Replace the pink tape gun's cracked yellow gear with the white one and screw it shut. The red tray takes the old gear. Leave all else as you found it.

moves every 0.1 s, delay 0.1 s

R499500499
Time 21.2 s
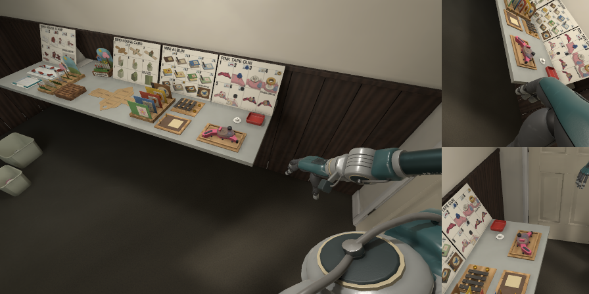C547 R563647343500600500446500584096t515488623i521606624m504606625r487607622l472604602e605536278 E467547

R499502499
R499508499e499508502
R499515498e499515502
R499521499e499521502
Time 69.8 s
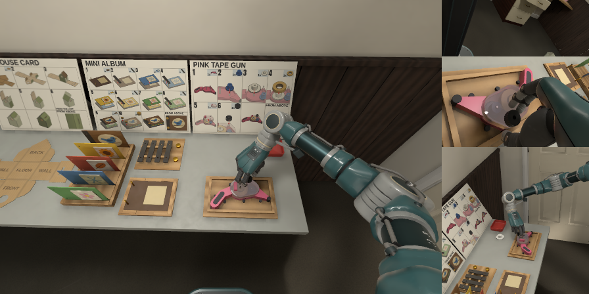C552 R520658337500600500415500447035t515522625i524573625m506572625r490541562l478540556e582600286 E500552

R499499499500557500500r500500502
R498499498501555500500e522508462
R497498498501553500500r500500502l501500501e506524459
R498498498501551500500r500499501e495530462
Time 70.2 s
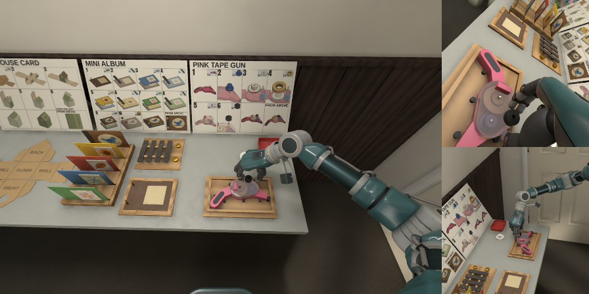C552 R520658337501600499404501528035t515522625i524571625m506572625r490541565l478540558e594602270 E500552

R498499499501550500500
R498499499501551500500l500499501
R497500499501555499500
R498499500501559499500
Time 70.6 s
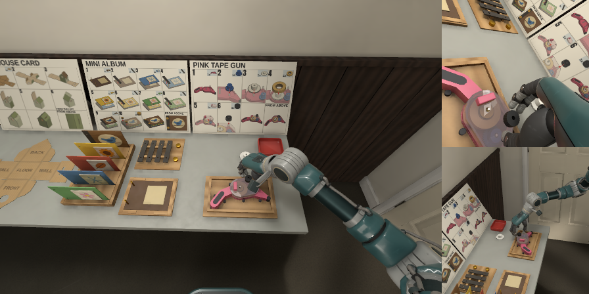C552 R520658337500600499449501586035t515522625i524571625m506572625r490540566l479540559e590615257 E500552

R498498500501561499500
R498499500500562498500
R498499500500562498500
R498499500500550498500
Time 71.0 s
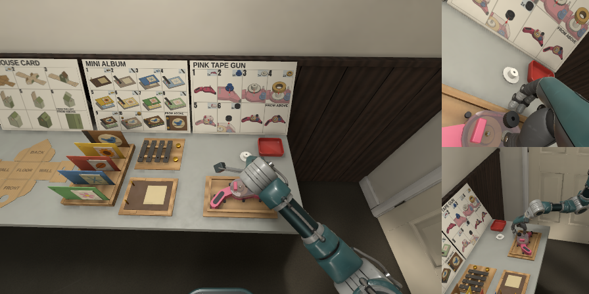C552 R519658337499600500534501594035t515522625i524571625m506572625r490540566l479539560e566631254 E500552

R498499499500526499500
R500499499500508499500
hold
hold
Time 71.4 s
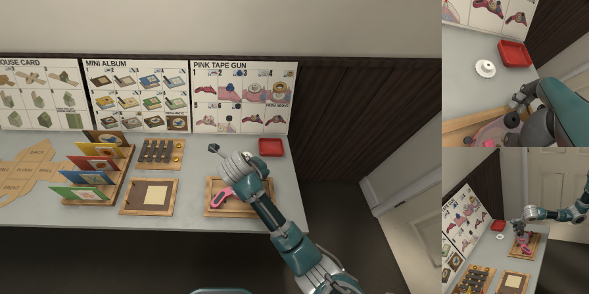C552 R520658337499600500573500569035t515522625i524571625m506572625r490540566l479539560e551634256 E500552

R498499499t500506500i500495500m500495500
R498498499500499500500
Rt500506500i500495500m500495500
Rt500506500i500495500m500495500
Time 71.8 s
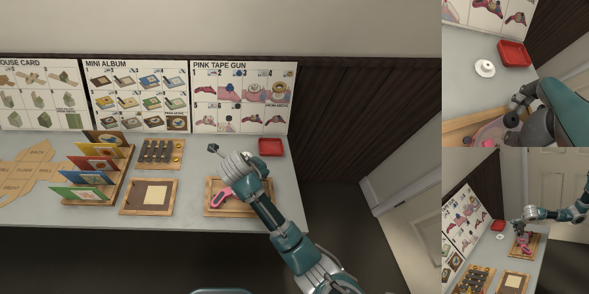C552 R519657337500600500572500569027t515526625i524568625m506568626r490540566l479539560e551634257 E500552

R499499499500499499500t500505500i500495500m500495500
Rt500500499i500495500m500495500
R499500499500499500500t500506498i499497499m500497498
R499500499t501516495i499493498m500493497r500501498l500501498
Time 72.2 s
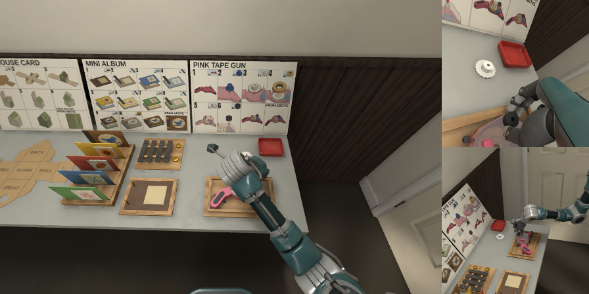C552 R519657337500600500571500570021t515529625i524564626m506565626r490540566l479539560e551634257 E500552

Rt502526491i498490496m500490495r500500497l501500497
R499499499500495500500t502527490i498488496m500489495l501501497
R500499499500475500500m500488495r500500497l501501498e530495495
R501499499500454500500r500500497l501500498
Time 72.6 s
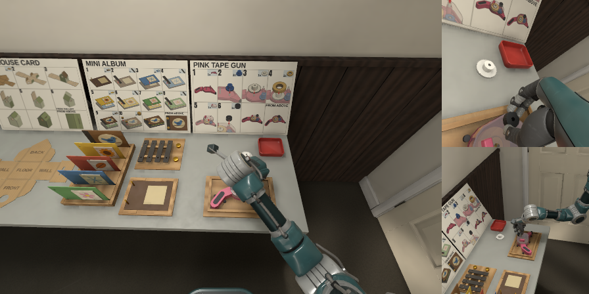C552 R519657337500600500569500572018t516531624i524563625m506564625r490540563l479539557e552634256 E500552

R501499498500444501500t502525491l500500498e566478491
R500499498500441501500m499488495r500500497l500500498
R500500499501440501500
R500500499501441501500r500501497l500501498
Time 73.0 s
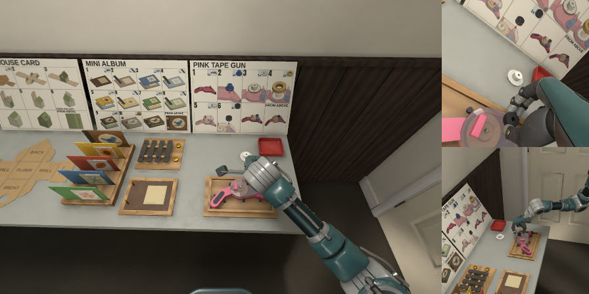C552 R519657337501600499501501600017t516531624i524563625m507564625r490540560l479540554e576626254 E500552

R501499499500446501500
R501499500500450501500
R500500500500451502500r500501499l500501498
R501500500500452501500
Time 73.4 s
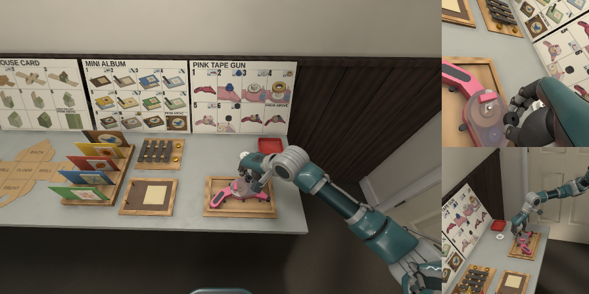C552 R519658337501600500428501569017t515531624i524563625m506564625r490541558l479541552e592610261 E500552

R501500500500452501500
R500500500500448501500r499501499
R499500500500443501500
R499500500500441500500
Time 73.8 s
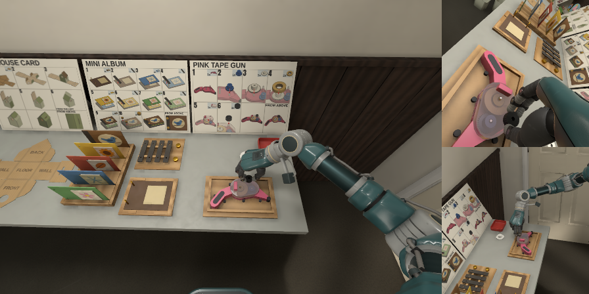C552 R520658337500600501400500503017t515531624i524563625m506564625r490542557l478542551e590604273 E500552

R499499500499446500500
R499498500499467500500
R499497499500488500500
R500497498
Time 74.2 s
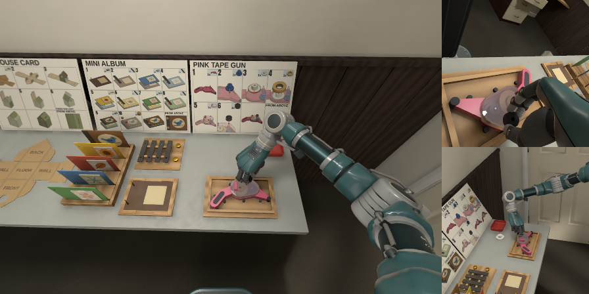C552 R520657337499600500422499438017t515531624i524563625m506564625r490542556l478542551e579602287 E500552

R500497499
R499498500
hold
R499499499
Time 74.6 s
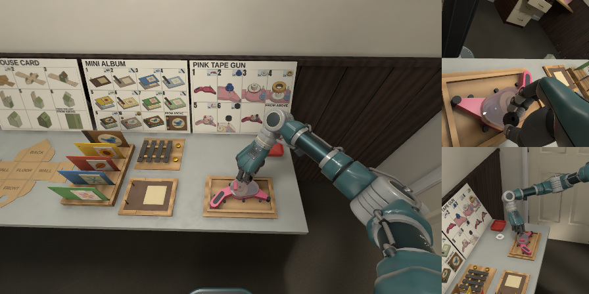C552 R520656337499600500423500436017t515531624i524563625m506564625r490542556l478542551e579601287 E500552

hold
R500497499500501500500t501523492m500489495r500501499
R502490502500505500500t501520494i498490497m500490496
R506485506500509500500t501518494i499491497m500491496
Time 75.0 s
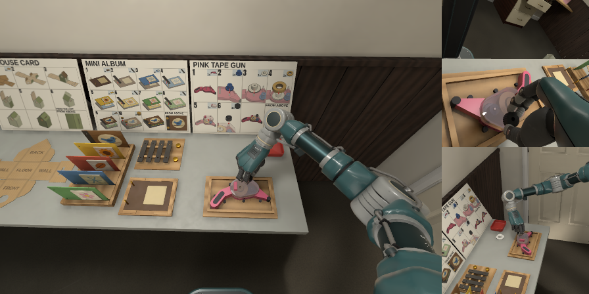C552 R520656337500600500422500437017t515531624i524563625m506564625r490543556l478542551e579601287 E500552

R511487512500514500500t502517494i499492497
R515493515500517500500t502517495m500492497
R517498517500518500500t502516495i498493498
R517500517500518500500t502515495e508495497
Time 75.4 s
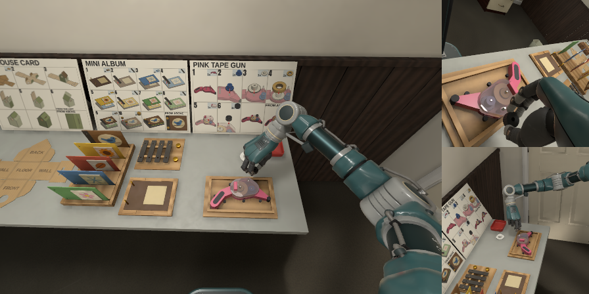C552 R526651343499600500410500455018t514531624i524563625m506564625r490543556l478542551e583600286 E500552

R517502517500518499500
R517504517500518499500t502515496i499493498
R515509516500518500500m499493497
R514513514501518500500
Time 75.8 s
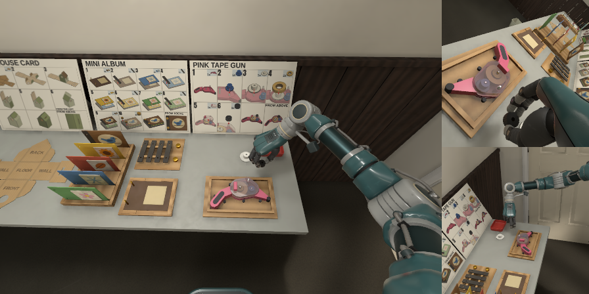C552 R533653351500600499402500481018t515531624i524563625m506564625r490543556l478542551e585598284 E500552

R510518509501518500500
R506522505500517500500
R502525502500511500500
R500523501501506499500
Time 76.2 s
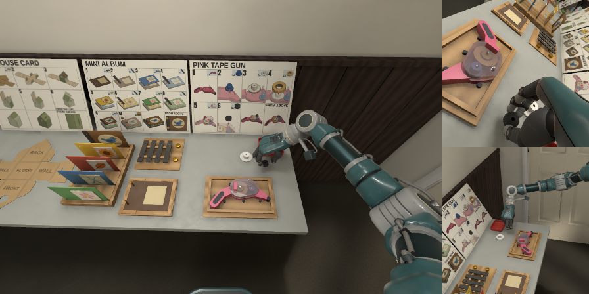C552 R537661355499600499400499506018t515531624i524563625m505564625r490543556l478542551e586601281 E500552

R499514499
hold
hold
Rt502514496
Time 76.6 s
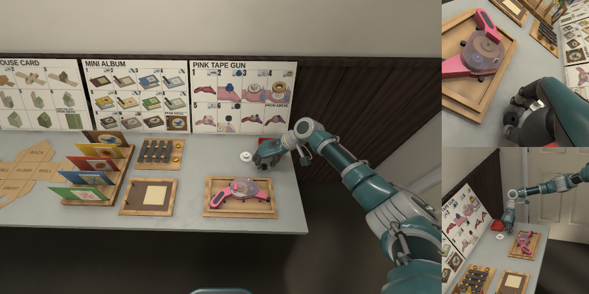C552 R537667355500600500400500510018t515531624i524563625m505564625r490543556l478542551e585604280 E500552

R499500499
R499501499
R499501499
R499501499
R499502499
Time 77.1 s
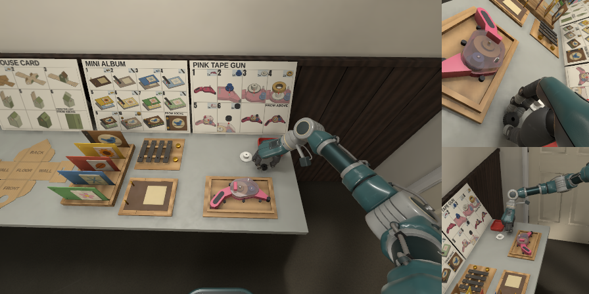C552 R537667355500600500400500509018t515531624i524563625m505564625r490543556l478542551e585604279 E500552

R499502499
R499502499
hold
R499499499
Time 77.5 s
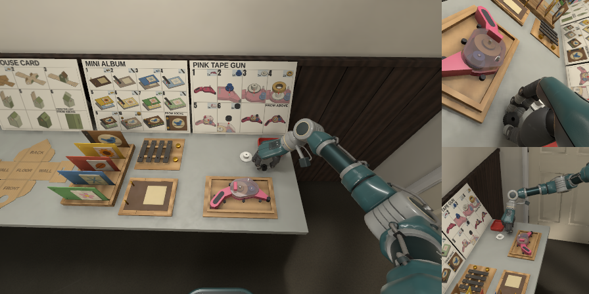C552 R537668355500600500400500509018t515531624i524563625m505564625r490543556l478542551e585604280 E500552

hold
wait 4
Rt502513496
Rt501506498i499497499m500497499
Rt500499500i500501500m500501500
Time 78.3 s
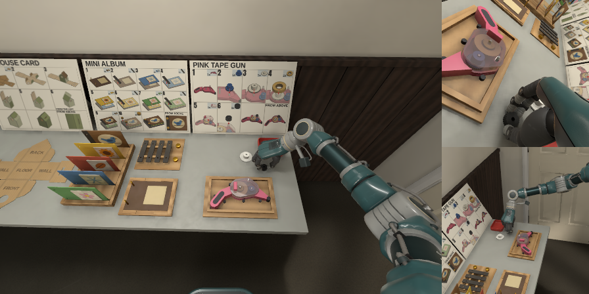C552 R537668355500600500400500509018t515530624i524563625m505564625r490543556l478542551e584604280 E500552

hold
Rt500499500i500502500m500502500
Rt500498500i500502500m500502500
Rt500497500i500503500m500503500
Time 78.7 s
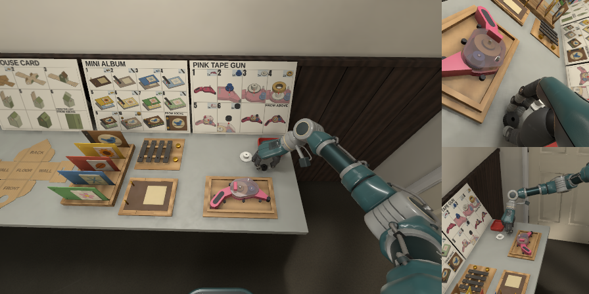C552 R537668355500600500400500509022t515528624i524565625m505566625r490543556l478542551e584604280 E500552

Rt500491500i500508500m500509500r500499502l500499501
Rt500487500i500513500m500514500r500498506l501498505
Rt500483500i500517500m501517500r500499505l500498504
Rt500482500i500518500m501518500r500499503l501498504
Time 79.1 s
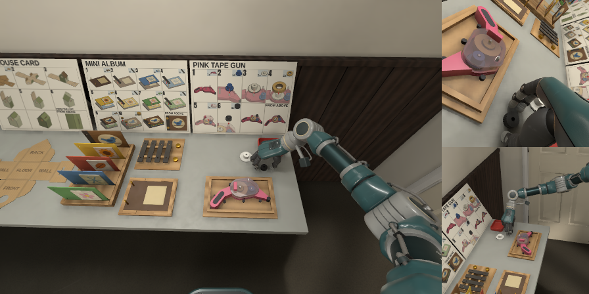C552 R537668355500600500400500509043t515518625i524575625m505577625r490541559l478540553e584604280 E500552

Rt500482500i499518500m501518500r500498503l500499505
Rt500486500i499513500m500512500r500498504
hold
Rr500500502
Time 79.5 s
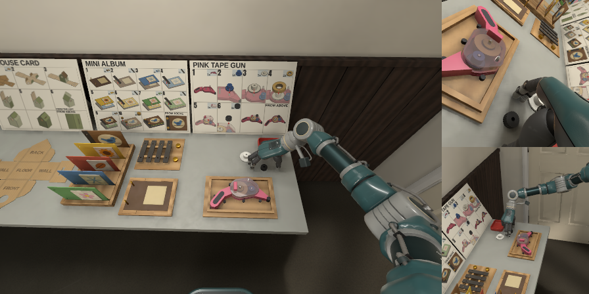C552 R537668355500600500400500509084t515497625i523596626m506597625r490539564l478539559e584604280 E500552

Rr500501501
Rr500501501
R499492499500501500500r500501501
R499481499500504500500
R499475498500509500500
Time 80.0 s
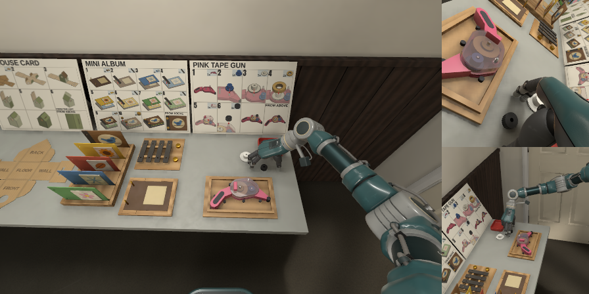C552 R537666355500600500401500511087t515496625i523597626m506597625r490540566l478539559e585604279 E500552

R497477496500515500500
R495481493500518500500
R492482492500519500500
R490485489500519500500
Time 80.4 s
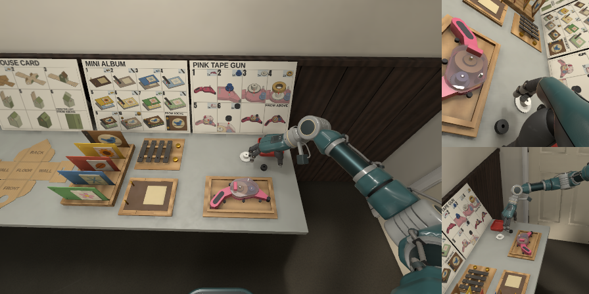C552 R536657353500600500405500533087t515496625i523597626m506597625r490540566l478539559e591601275 E500552

R488488487500518500500
R487491485500518500500
R486493485500519501500
R486496484500519501500
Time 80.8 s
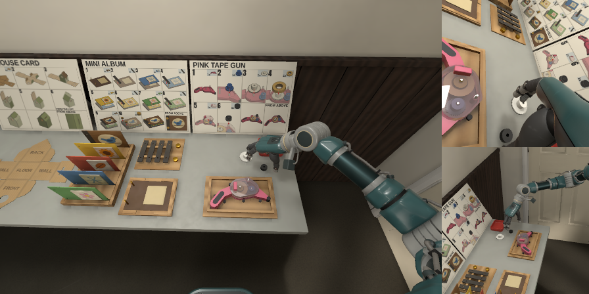C552 R531652348500600500418500557087t515496625i523597626m506597625r490540566l478539559e596600268 E500552

R486497484500519500500
R486498484499519500500
R485499484499519500500
R485500483500519499500
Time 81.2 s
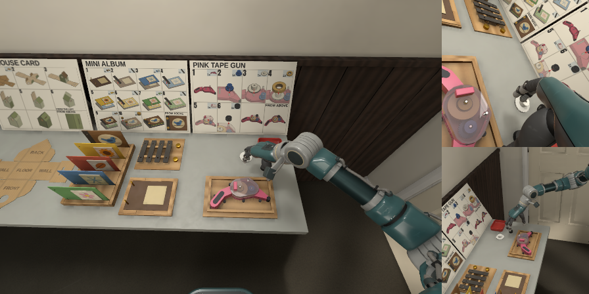C552 R526651342499600500437500578087t515496625i523597626m506597625r490540566l478539559e597603263 E500552

R485500484500519499500
R486501484500519500500
R486502484500519500500
R486504485500519500500
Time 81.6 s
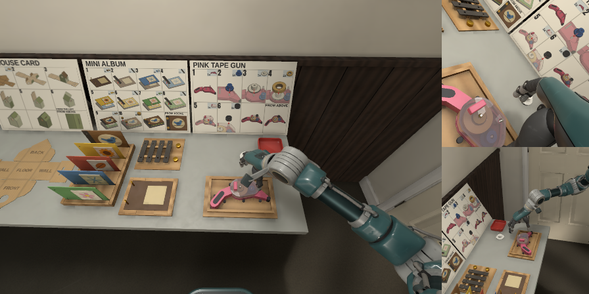C552 R520651335500600500462500592087t515496625i523597626m506598625r490540566l478539559e593610260 E500552

R487507486500518499500
R491506490500513499500
R495503495500506500500
hold
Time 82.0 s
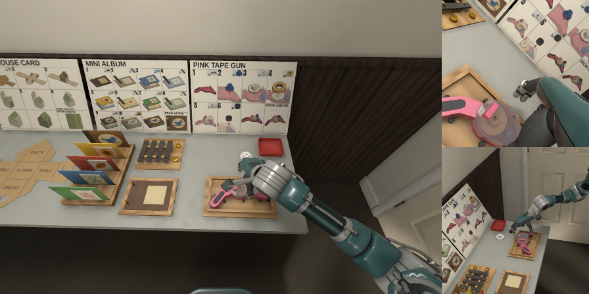C552 R516653331500600501484499599087t515496625i523597626m506598625r490540566l478539559e586618257 E500552

hold
R499501499
R499509500
R499518500499499499500
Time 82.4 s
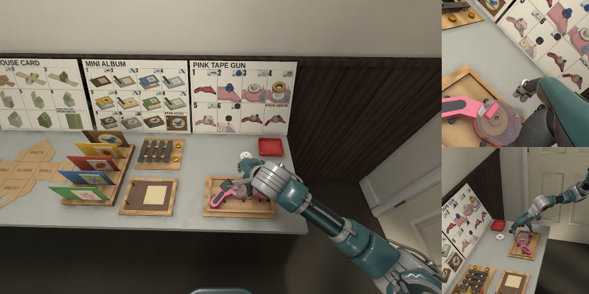C552 R516654331499600501484499599087t515496625i523597626m506598625r490540566l478539559e586618256 E500552

R500521500
R500518500
R499511499
hold
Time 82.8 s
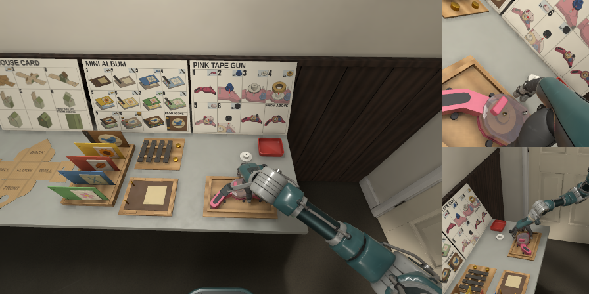C552 R516662331500600499483501599087t515496625i523597626m506598625r490540566l478539559e585620255 E500552

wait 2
Rt500504500i500496500m500495500
hold
Ri500496500m500495500
Rt500503500i500496500m500495500
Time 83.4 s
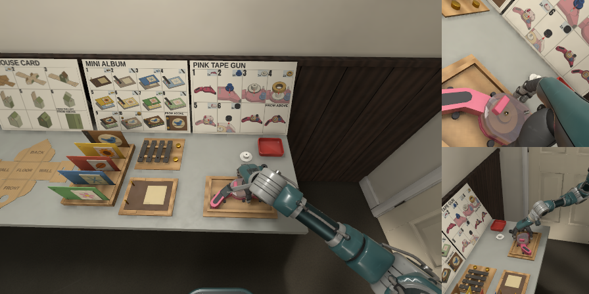C552 R516663331500600500483500599080t515499625i523594626m506594625r490540566l478539559e584620254 E500552

Rt500503500i500496500m500495500
Rt500503500i500496500m500495500
Rt500503500i500496500m500495500
Rt500503500i500496500m500495500
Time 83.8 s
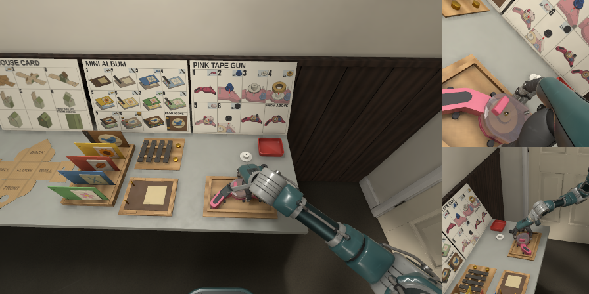C552 R516663331500600500483500599072t515502625i523589626m506589625r490540566l478539559e585620254 E500552

Ri500496500m500501500
Rt500503500i500501500m500501500
hold
Rt500503500
Rt500508500i500495500m500495499r500500499l501500499
Rt501519499i500489500m500489499r500500497l501501497
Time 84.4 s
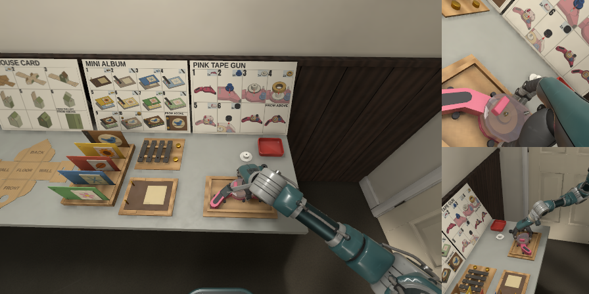C552 R516663331500600500483500599066t515507625i523588626m506587625r490540566l478539559e584620254 E500552

Rt502528496i499484499m500485497
Rr500500497
Rt502529495i499484498m500484497r500500497l500500498
R499492499t502529496l500500498
R499480499r500500497l500500498
